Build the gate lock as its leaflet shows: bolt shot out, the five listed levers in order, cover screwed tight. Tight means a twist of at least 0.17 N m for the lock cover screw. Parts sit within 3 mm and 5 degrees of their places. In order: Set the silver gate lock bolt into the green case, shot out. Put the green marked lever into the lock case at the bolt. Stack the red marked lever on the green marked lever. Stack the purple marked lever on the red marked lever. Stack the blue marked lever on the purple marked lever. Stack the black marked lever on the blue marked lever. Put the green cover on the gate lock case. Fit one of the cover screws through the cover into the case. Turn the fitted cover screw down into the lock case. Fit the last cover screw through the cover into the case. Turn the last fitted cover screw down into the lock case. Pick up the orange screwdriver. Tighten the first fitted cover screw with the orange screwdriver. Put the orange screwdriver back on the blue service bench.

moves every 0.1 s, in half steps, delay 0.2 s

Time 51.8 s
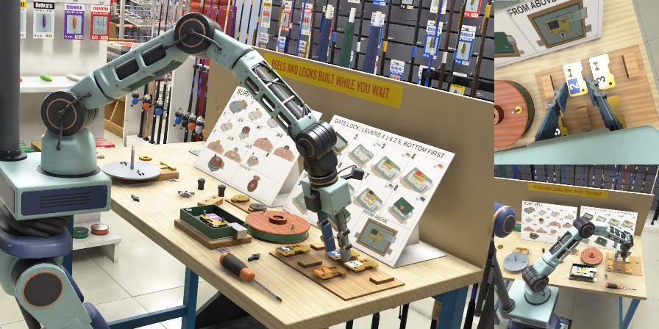C516 R567645617530593522558500419041e478535635

R483442507499510502500
R462452518500522506500
R438472527499536508500
R419488533499548510500
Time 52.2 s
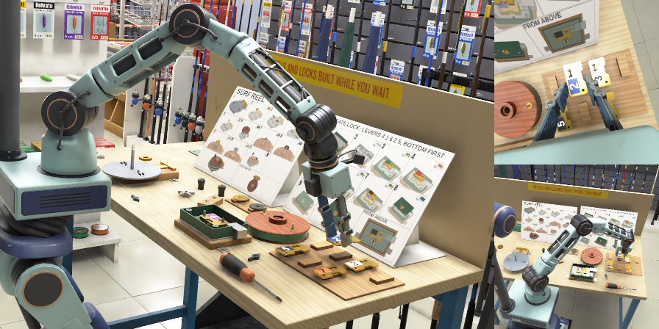C516 R563634618531593519551501414041e472527639

R408496540498554512500
R405500541498556512500
R403502540497558509500e437460576
R403500540496558505500e433466576
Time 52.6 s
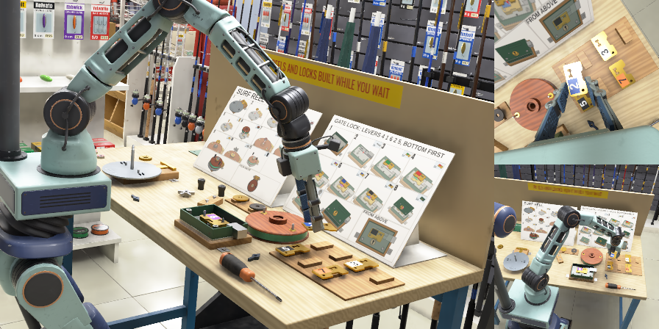C516 R547632625529595508520502402041e459515652

R405500541497558503500
R405500541497558503500
R405500541496558501500
R405500541494558498500e421484555
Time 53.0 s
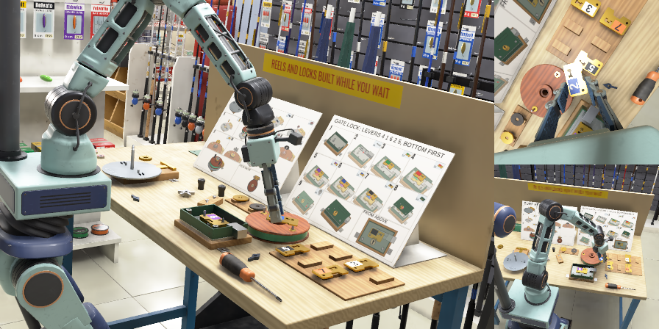C516 R526632634527596494476500403041e444508667

R408500540495556496500e422486542
R410502538494554494500e423492545
R417504537494550492500e429502551
R434508530494540492500e446512557
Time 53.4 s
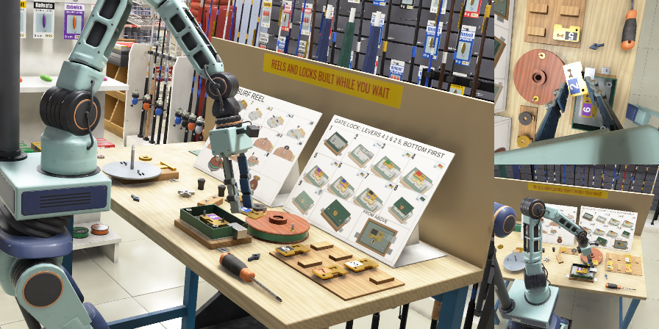C516 R505632642524595480438499422041e426505677

R455512520498528495500e466516549
R478512509498514499500e487514530
R493510502500506500500e500508511
Re503502503
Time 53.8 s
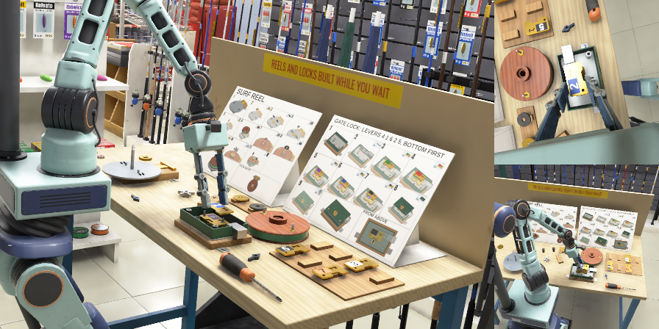C516 R492635648522593470419500441041e418507687

hold
hold
hold
R499502502
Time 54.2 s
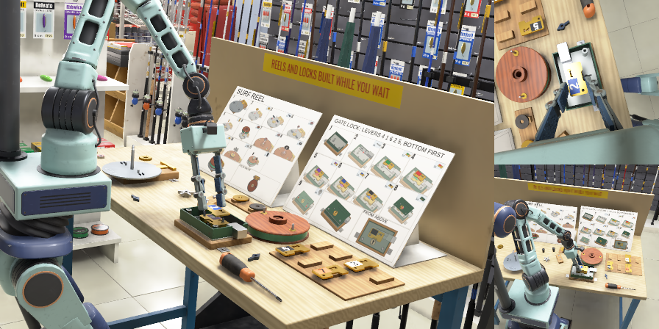C516 R492636648522593470419500442041e418507687

R499506502
R500508500
R500508500499500502500
R500508500
R500510500
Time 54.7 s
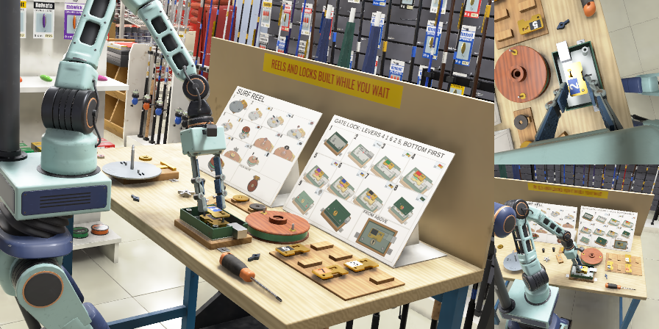C516 R492637648521593470419499442041e420508688

R500510500
R500510500
R500510500
R500510500
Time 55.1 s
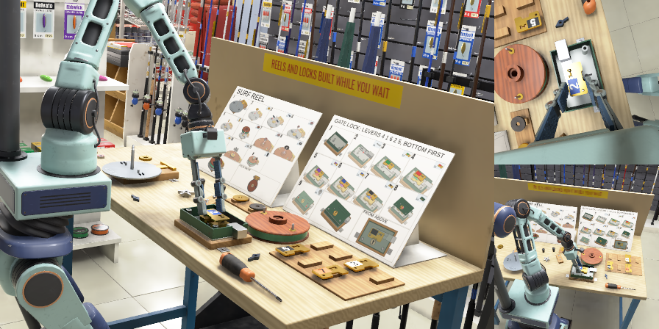C516 R492640648521593470419499442041e422509689

R500508500
hold
hold
R500500500
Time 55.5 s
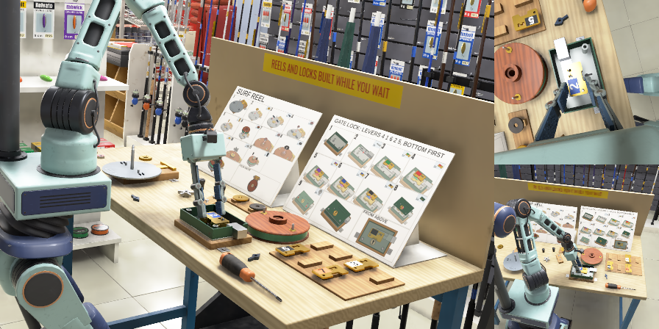C516 R492641648521593470419499442041e423509689

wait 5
R500500500500500500510
R500500500500500500507
hold
hold
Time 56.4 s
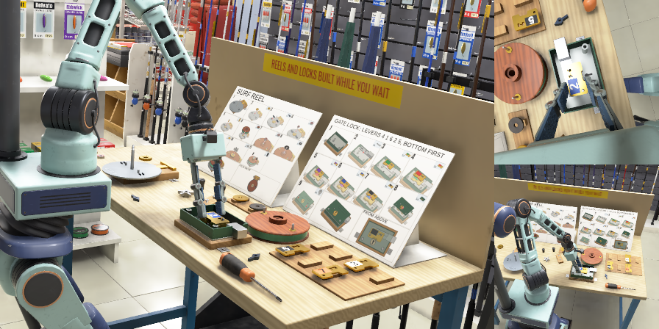C516 R492641648521593470419499442048e423509689

R500494500
R500482500
R503466499500496500500
R508452494499492502500
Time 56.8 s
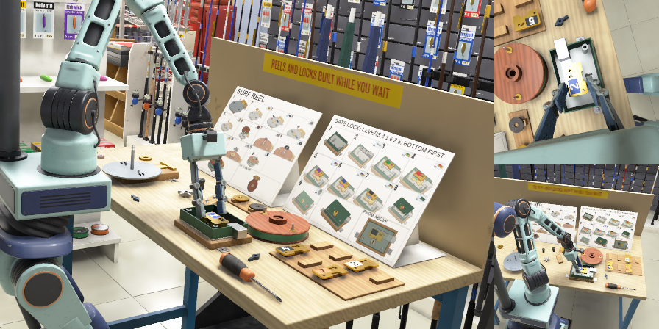C516 R492638648521593470419499441048e421509689

R520452486501482504500
R534470476504468508500
R548486466505456510500e540480427
R556496460505448510500e554492443
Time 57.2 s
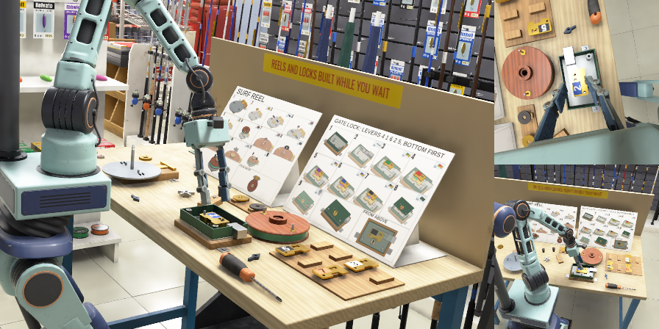C516 R496630645522594474428498430048e419503678

R561502460504444508500e558500455
R561502460502442505500e559506459
R560502457503442503500e557508459
R559502459503442503500e558510450
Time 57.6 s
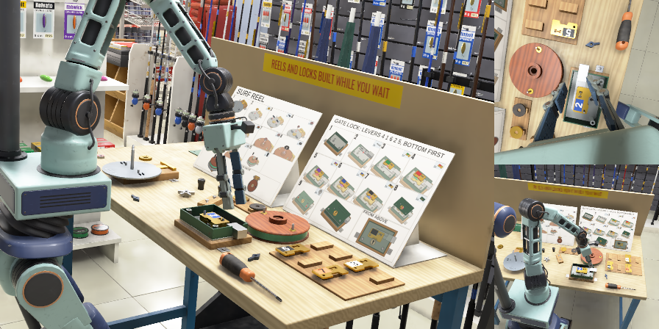C516 R509630637524596487462497407048e431503668

R559504459504440501500e557512446
R559504459505440498500e555516445
R560502457504440495500e554520443
R558502457503442492500e550522437
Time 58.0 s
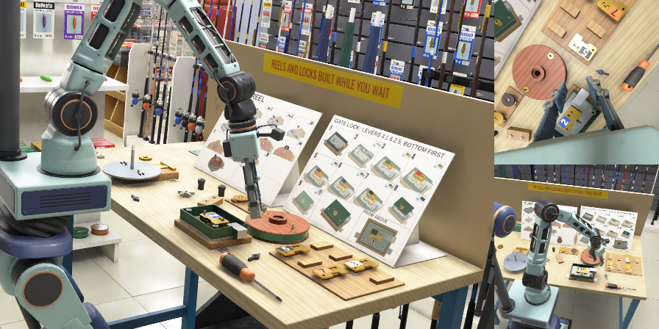C516 R522631628525597502506500400048e444506657

R557504459503442492500e550526437
R553510464503448491500
R544518471501458490500
R526528480501472492500
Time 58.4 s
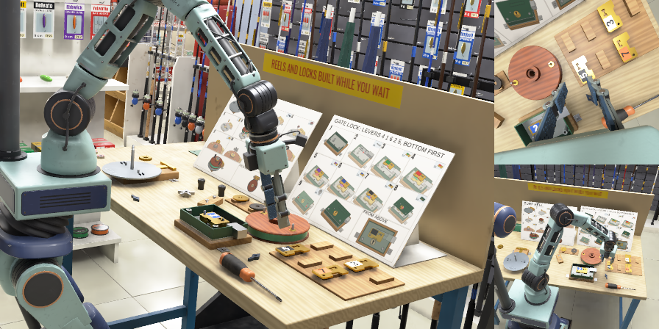C516 R535632620527595515546501411048e455512644

R512532489501486496500
R506528496501494498500
R503518499
R498508499
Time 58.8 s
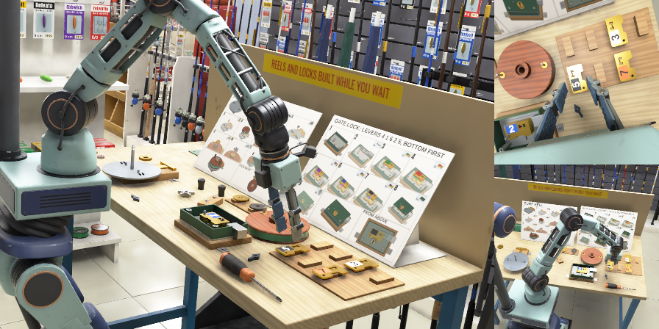C516 R539638617527594520559500419048e461517638

hold
hold
R499510502
R501518503
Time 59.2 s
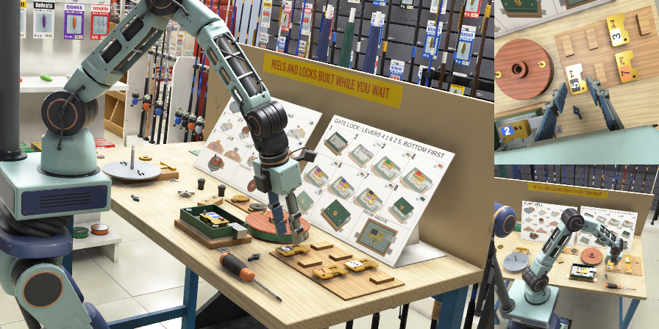C516 R539639617528594520559500419048e462517638

R502524501
R501526498
R499524497
R498518499
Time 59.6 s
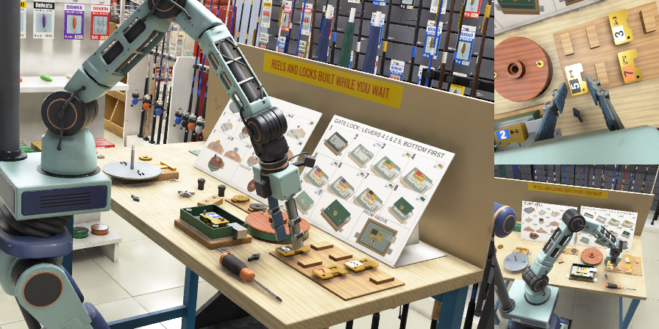C516 R539643617527594520559500419048e464519637

R500510500
hold
hold
hold
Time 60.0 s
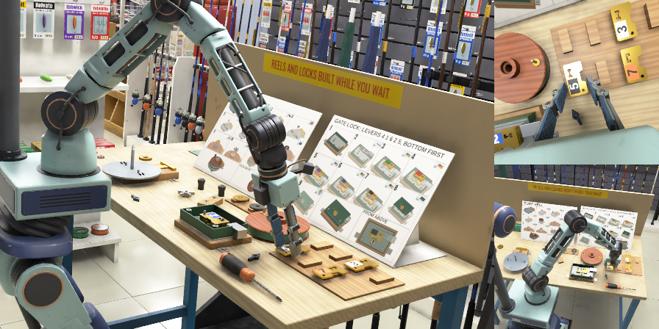C516 R539646617528594520558500419048e465520636

R499500502500500500481
hold
R500500500
hold
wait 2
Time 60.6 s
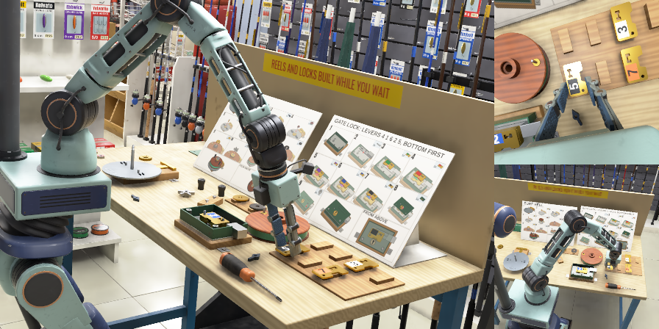C516 R539646617528594520558500419041e465520636

R500494500
R500482500
R499464502500502500500
R497446501500504500500
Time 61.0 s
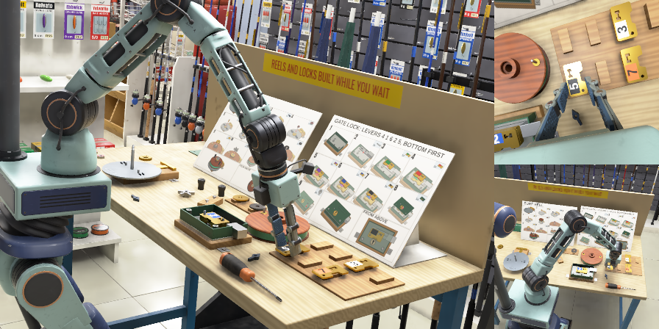C516 R539645617527594520558500419041e464519637

R489444507499510502500
R477454517500522506500
R461470527499536508500
R450486533499548510500
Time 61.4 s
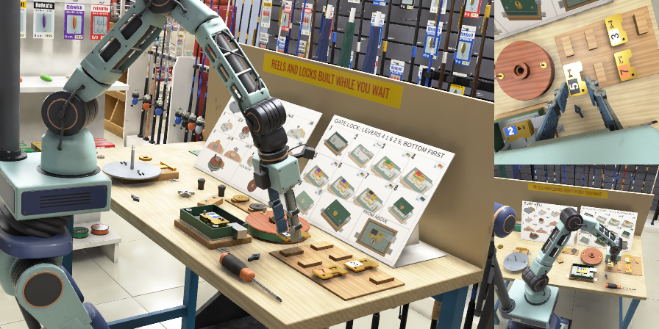C516 R536634619527595517551501414041e457513642

R444498538497554509500
R441500541497558508500
R441500541498556506500
R442500539498556506500e456486559
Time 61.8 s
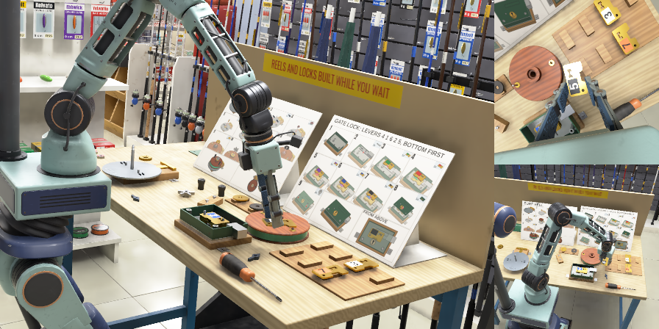C516 R526632626526596506519501402041e446507653

R444500540497558503500
R444500540496558501500
R442502539496558499500
R443502541497556497500
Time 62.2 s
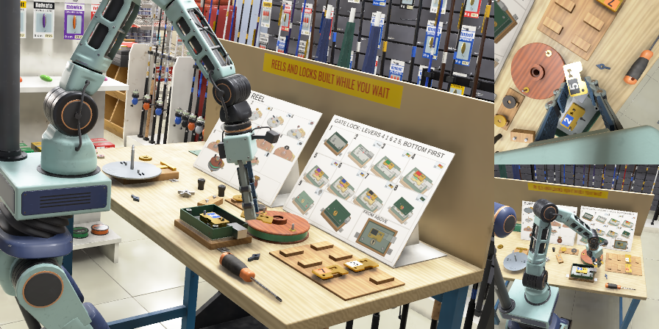C516 R513632634524597493477499403041e436504665

R443500541497556497500
R444500540496556494500
R449504537496550492500
R457510532496540492500
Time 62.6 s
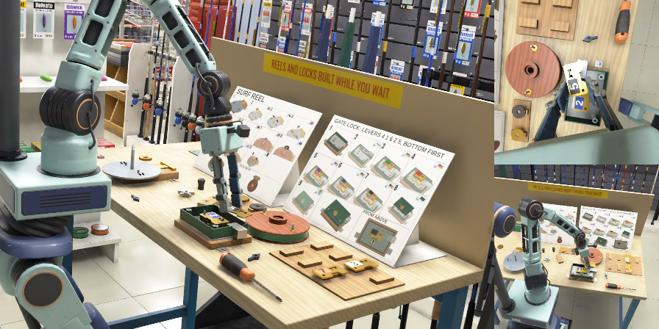C516 R500632642521596481438498421041e424505680

R469514521498530495500
R486514510499514497500
R494510504500504500500
hold
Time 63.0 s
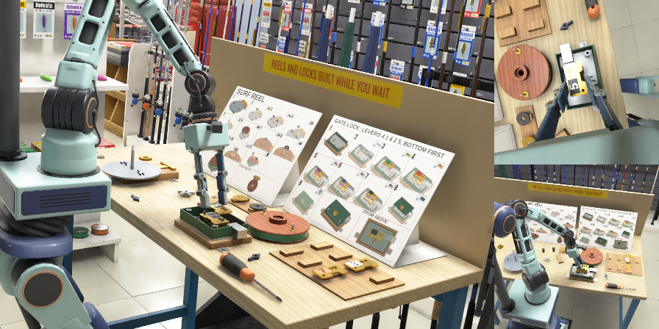C516 R492634648520594472419499441041e418510691

R500502500
hold
hold
hold
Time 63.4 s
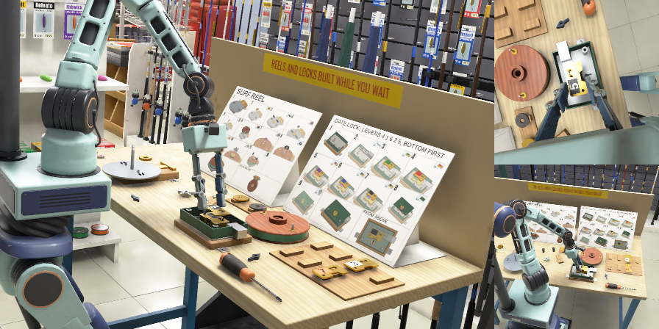C516 R492636648519594473419500441041e419510691

R500504500499498502500
R500508500
R500510500
R499508502
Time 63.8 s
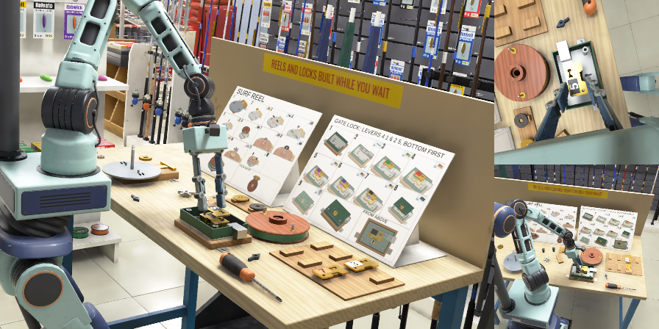C516 R492637648519594473419499441041e420510692

R500508500
R500508500
R500508500
R500506500
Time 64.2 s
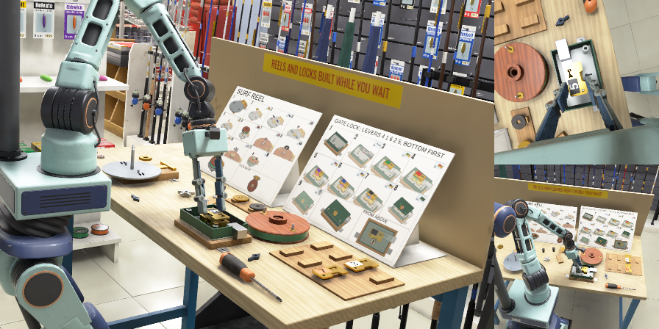C516 R492638648519594472420499441041e421510692

R500506500
R500506500
hold
hold
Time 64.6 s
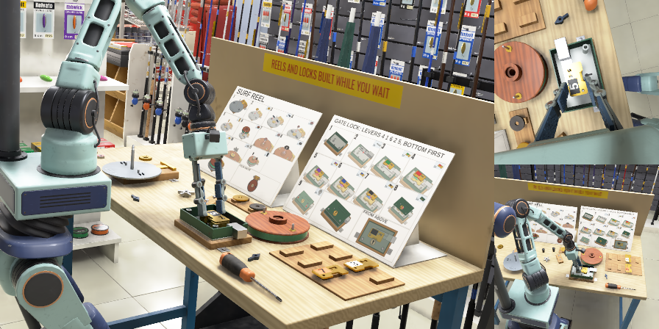C516 R492640648519594472419499441041e423511692

R500502500500500500510
R500502500500500500507
hold
hold
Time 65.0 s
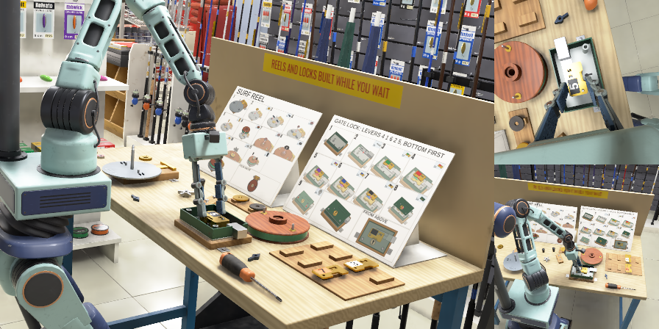C516 R492640648519594472419499441048e423511692

R500494500
R500482500
R500466506500498500500e468494499
R496452518501494503500e450490497
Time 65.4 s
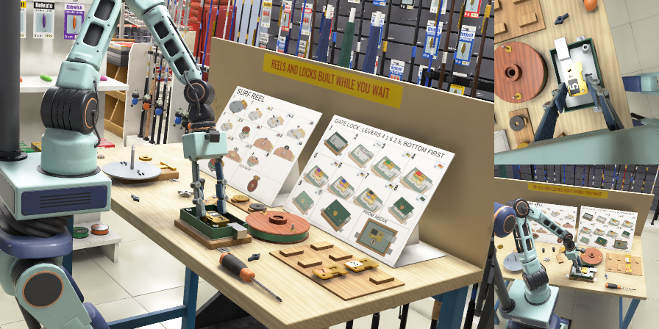C516 R492638648519594473420499441048e421510692

R490450541501488503500e440490496
R484462571502480505500
R479474595502472507500
R476482606502466507500
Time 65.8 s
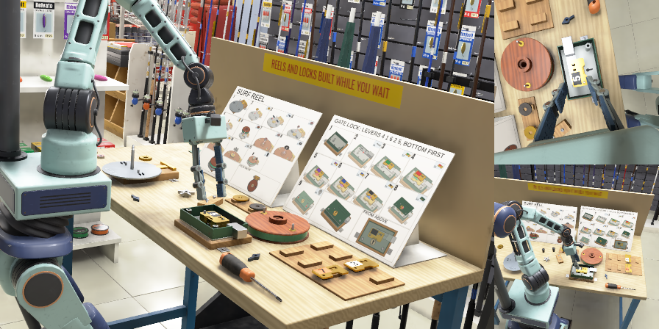C516 R489628659519595477427498432048e409508690

R474486612504464508500
R474488612504466508500
R475488614504466508500
R474486616504464506500
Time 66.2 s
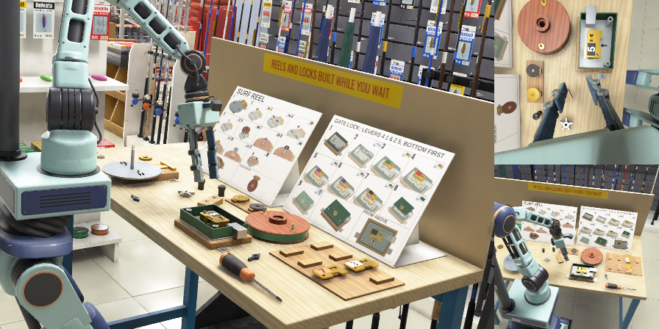C516 R485625680520596482444496417048e399507688

R473486613506464506500
R474486612507464505500
R475486612505464504500
R473486613505464504500
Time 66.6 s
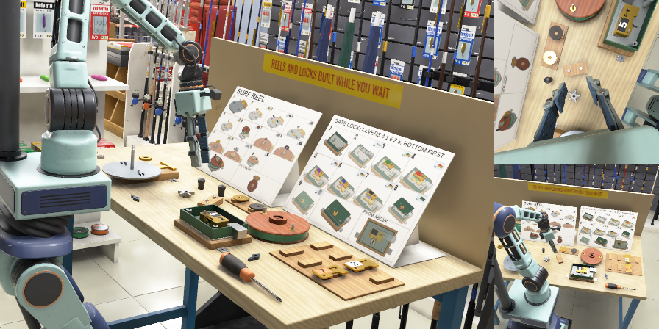C516 R479622704520597490468497405048e395506686

R474488612506464502500
R476486610506464502500
R475486614504464501500e496514522
R474488612504466499500e495516526
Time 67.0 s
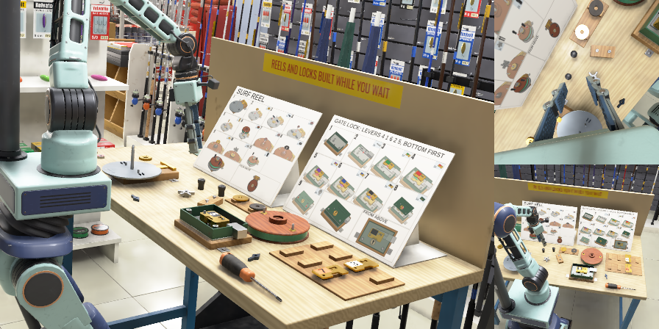C516 R473619728520598498495499400048e395508688

R474486610504464499500e500514525
R474484610504464499500e503514527
R476486610505464498500e503518529
R474488612506464496500e504520531
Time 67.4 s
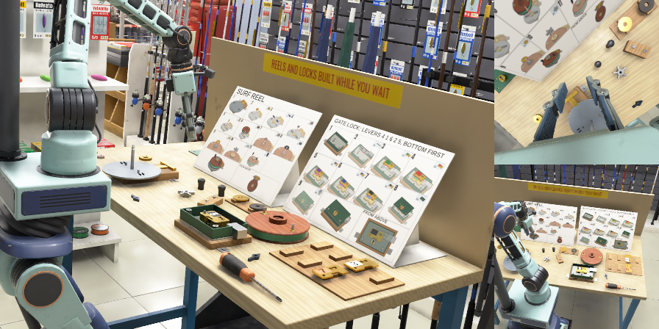C516 R468616753520598505522501402048e394512695

R474486610506466496500e505522534
R475484612506464496500e506526536
R479490609506466496500
R483496609506466496500
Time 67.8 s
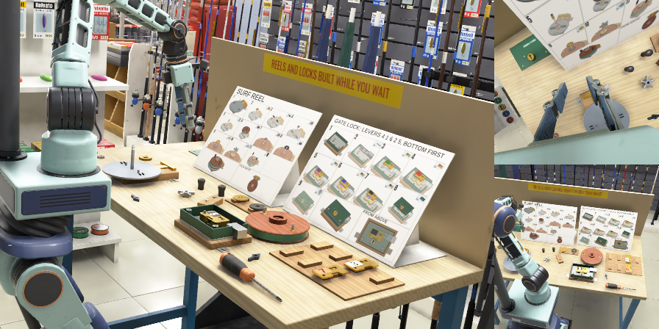C516 R462613777520597513547502412048e395517703

R498510601505468493500
R521530592505472493500
R539548582504476495500
R553558578506478496500
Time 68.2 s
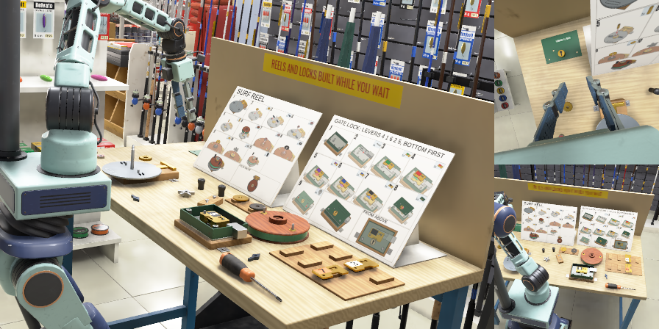C516 R463616801520596520568501426048e400527714

R558564576506478494500
R555564572505478493500
R543562558504484495500
R531560538503490497500e531560526
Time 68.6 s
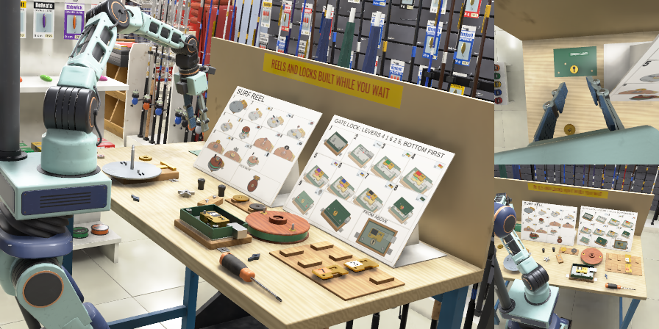C516 R473628815520595525578500437048e413542725

R519548519503494497500e514538515
R508536507e503520510
R504520501
hold
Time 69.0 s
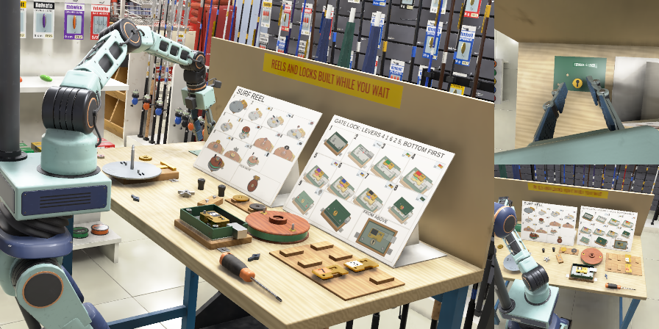C516 R477639821520594527581499441048e418552729

R500502500
hold
hold
R502506501500500500492
R501514503
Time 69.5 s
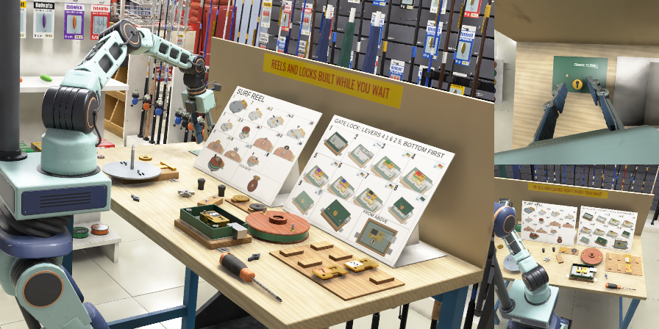C516 R477640821520594527581500441048e417553729

R501522504499502502500
R501524503
R502524501502500501500
R500524500
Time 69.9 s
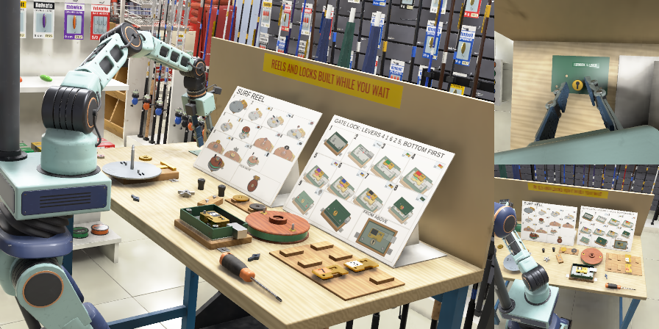C516 R477644821520594527580500440040e418555730

R498522499
R499518502
R500510500
hold
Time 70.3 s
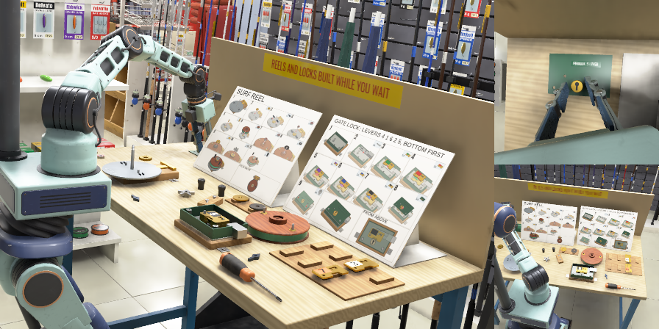C516 R477649821520594528581501441040e419557731

hold
R500502500500500500490
R500502500500500500490
R500502500500500500478
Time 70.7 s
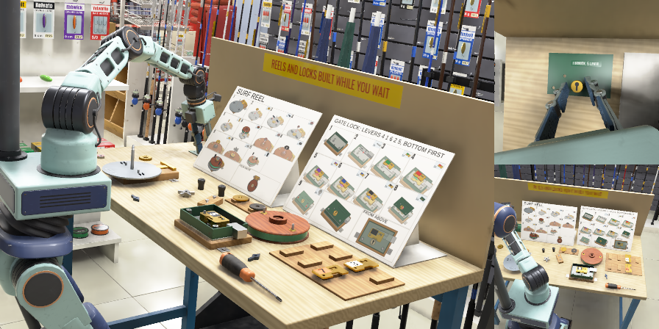C516 R477649821520594528581501441032e419557731

hold
hold
hold
R500500500
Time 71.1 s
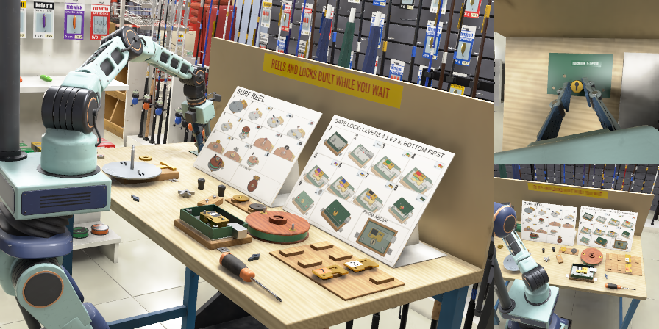C516 R477649821520594528581501441027e418557731

R498492499
R496480501
R486460497
R473444493
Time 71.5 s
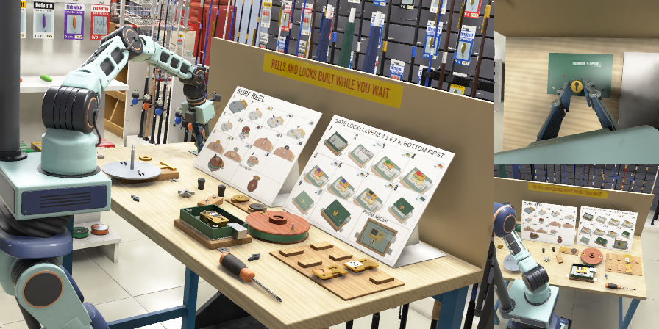C516 R477648821520594528581501441027e418556731

R456436487
R443440482
R433446474
R428452468
